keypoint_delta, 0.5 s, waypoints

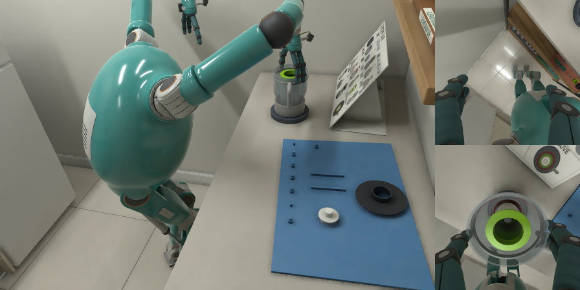R 217 584 1189, 0 100 0, 34 0 -94, 119, tips 0 -69 146, 12 68 146, -12 68 146. L -148 489 1407, 0 100 0, 40 0 -92, 126, tips 0 75 145, 12 -74 147, -12 -74 147. Base. Camera 767, -6 60 80, 100 9 0

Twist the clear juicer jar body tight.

R501507500516501487482499508t500526504i500479504m500478504 L501500500 B500500500
